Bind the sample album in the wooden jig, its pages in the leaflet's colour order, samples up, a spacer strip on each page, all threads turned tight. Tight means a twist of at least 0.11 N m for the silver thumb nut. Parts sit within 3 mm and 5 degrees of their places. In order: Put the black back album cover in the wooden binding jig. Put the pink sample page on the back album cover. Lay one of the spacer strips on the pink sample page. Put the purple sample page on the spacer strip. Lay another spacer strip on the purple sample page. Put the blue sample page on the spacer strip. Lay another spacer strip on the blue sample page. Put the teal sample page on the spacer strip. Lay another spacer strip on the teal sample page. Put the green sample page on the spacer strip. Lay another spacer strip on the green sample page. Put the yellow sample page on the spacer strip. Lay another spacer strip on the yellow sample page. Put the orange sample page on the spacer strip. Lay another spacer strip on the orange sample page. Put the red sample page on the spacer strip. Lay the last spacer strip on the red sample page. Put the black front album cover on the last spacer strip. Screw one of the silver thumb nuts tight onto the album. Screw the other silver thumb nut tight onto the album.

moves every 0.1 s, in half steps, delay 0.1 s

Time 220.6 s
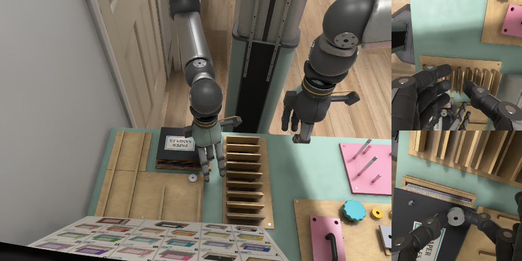C554 R500681359500600501509501400019t500479644i523580644m500516646r477583643e485623448 L554643349500600500493500400015t500517645i523484647m500485647r477484647e615542323

R499498501500608500500i500497501r500495502
R499500501500608500500
R499500501499608501500
R499498501499606501500
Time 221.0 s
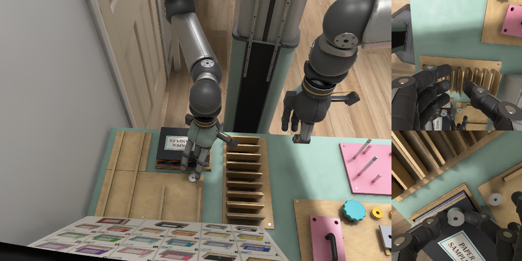C554 R500681359500600500433500426019t500479644i523578645m500516646r477579645e481623446 L554643349500600500493500400015t500517645i523484647m500485647r477484647e615542323

R499498501499610499500
R499500501499610499500
R499500501500608500500
R499498501500606500500
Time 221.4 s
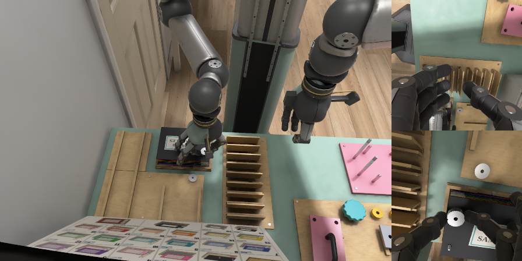C554 R500681359500600500400500500019t500479644i523578645m500516646r477578645e478623443 L554643349500600500493500400015t500517645i523484647m500485647r477484647e615542323

R500498503500610500500
R500500503501608499500
R500500503501608499500
R501500501500608500500
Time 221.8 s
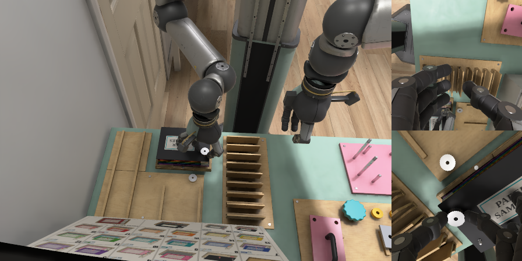C554 R499681360500600500433500575019t500480644i523578645m500516646r477578645e475622438 L554643349500600500493500400015t500517645i523484647m500485647r477484647e615542323

R501500501500606500500e494498486
R500498503500590500500
R500498503500570500500e503500500
R500500500500538500500
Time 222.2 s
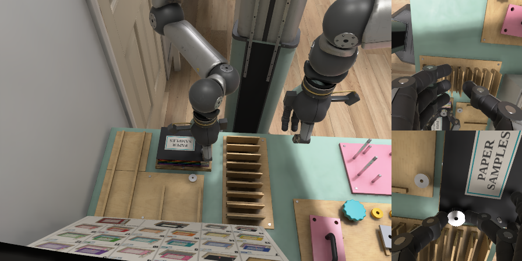C554 R500681360500600500496500600019t500480644i523578645m500517646r477578645e474622436 L554643349500600500493500400015t500517645i523484647m500485647r477484647e615542323

hold
hold
hold
R500498503t500507498m500490497
Rt500502499m500496499
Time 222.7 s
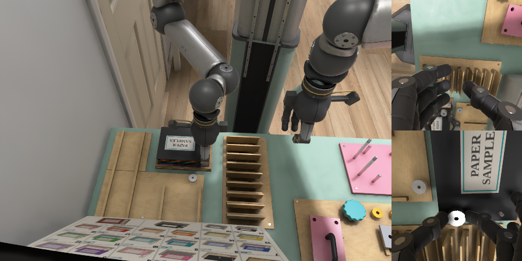C554 R500681360500600500501500600019t500480644i523578645m500517646r477578645e474622436 L554643349500600500493500400015t500517645i523484647m500485647r477484647e615542323

Rt500499500m500501500
R500498503500492500500
R499498501500454500500t500499500m500501500
R499500501500412500500t500499500
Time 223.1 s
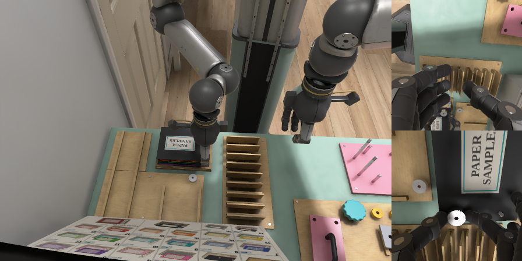C554 R500681360500600500494500600022t500479644i523578645m500519647r477578645e474622437 L554643349500600500493500400015t500517645i523484647m500485647r477484647e615542323

R500500503500392500500t500497500m500503500
R500500503500390500500t500496500m500504500
R500500500500390500500m500504500
R500498500499388501500t500498500m500504500
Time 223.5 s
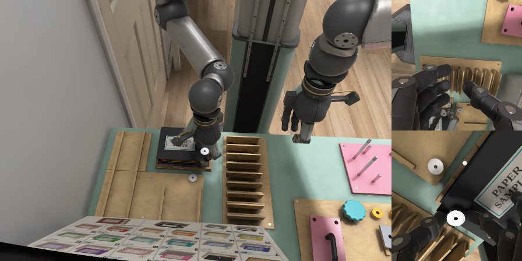C554 R500681360500600501424499565027t500476645i523578645m500521646r477578645e478623442 L554643349500600500493500400015t500517645i523484647m500485647r477484647e615542323

R499498501499388501500t500501500
R500498500500390500500t500501500i500502499m500501500r500502499
R501500501500390500500i500512494r500512494
R501500501499390499500t500499500i500517491r500517491
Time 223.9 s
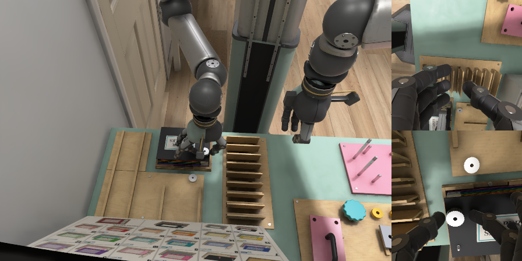C554 R500681359499600500401499485030t500476644i523578644m500524646r477579644e481623446 L554643349500600500493500400015t500517645i523484647m500485647r477484647e615542323

R501498501500392500500r500516490
R501498501500392500500i500512492r500511492
R499500501500390500500i500507494
R500500503500390500500i500506495r500508493
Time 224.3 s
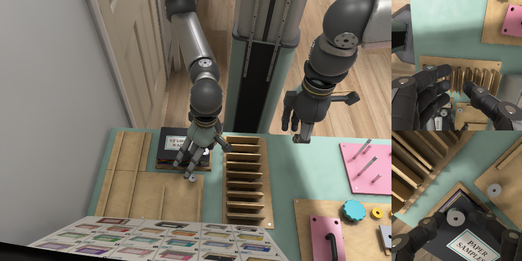C554 R500681359500600500445500416031t500475645i523596635m500524646r477594636e484623448 L554643349500600500493500400015t500517645i523484647m500485647r477484647e615542323

R501498501500390500500i500504496
R501498501500390500500i500502498
R500500503500390500500i500503498r500504496
R502500504500390500500i500502498r500504496
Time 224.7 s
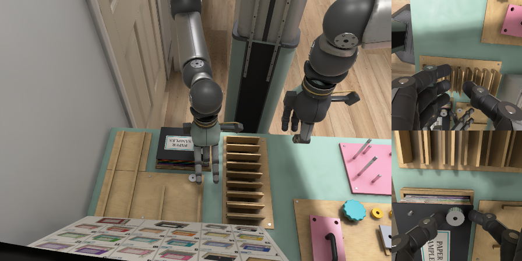C554 R500681359500600500527500404031t500475644i523597634m500524646r477599632e488623448 L554643349500600500493500400015t500517645i523484647m500485647r477484647e615542323

R502500504500390500500i500504497
R500500503500390500500i500504496r500504496
R500498503500390500500i500503497
R500498503500390500500t500499501
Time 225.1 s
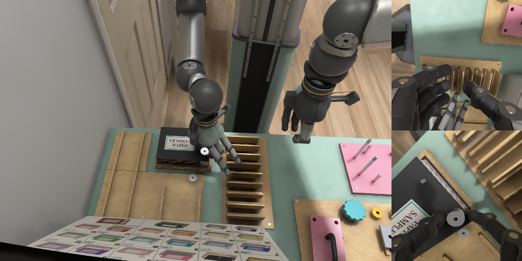C554 R500681360500600500590500456031t500475644i523601631m500524646r477598633e493623447 L554643349500600500493500400015t500517645i523484647m500485647r477484647e615542323

R499500501499390501500
R499500501499390501500r500504496
R497500503501390501500
R499500501501392501500
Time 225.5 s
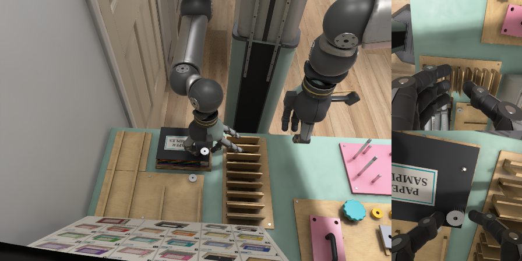C554 R500681360500600500592500539031t500474645i523602629m500524646r477598633e497623444 L554643349500600500493500400015t500517645i523484647m500485647r477484647e615542323

R499500501500392500500
R500500503500388500500r500504496e518498484
R500500503500392500500e508500491
R499500501500392500500e501500496
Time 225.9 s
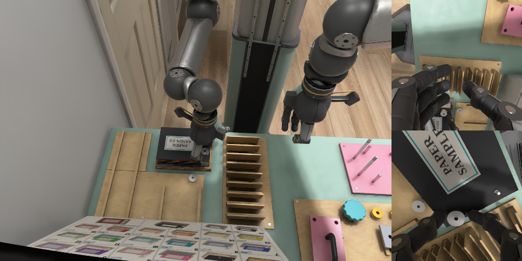C554 R500681360500600500533500594032t500474645i523602629m500524646r477598634e500622441 L554643349500600500493500400015t500517645i523484647m500485647r477484647e615542323

R499500501501408501500e500500494
R499500501501432501500m500501501
R499500501500460500500r500504496e498500496
hold
